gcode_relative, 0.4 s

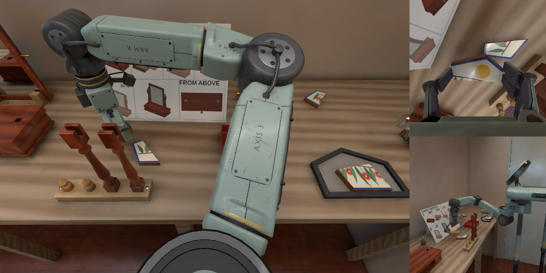R 614 245 86, 1 1 -100, -84 -54 -1, 98. Base. Head 0 49. Camera 234 0 476, 66 0 -75, 0 -100 0

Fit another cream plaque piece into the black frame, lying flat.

G91 G1 X1.2 Y-23.6 Z0.1 A-0.2 B-0.2 C3.2 S88.5
